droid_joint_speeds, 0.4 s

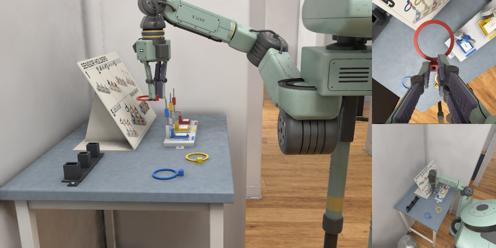R joints 87 112 -65 98 -62 110 63, 599 -234 176, 0 1 -100, -67 -74 -1, 12. Torso joints 574. Base. Camera 420 823 369, 8 -96 -26, -100 -8 -2

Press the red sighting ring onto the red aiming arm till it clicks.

[0.14, -0.03, -0.08, -0.32, -0.16, 0.06, 1.18, 1.00, 0.000, 0.000, 0.000, 0.000]
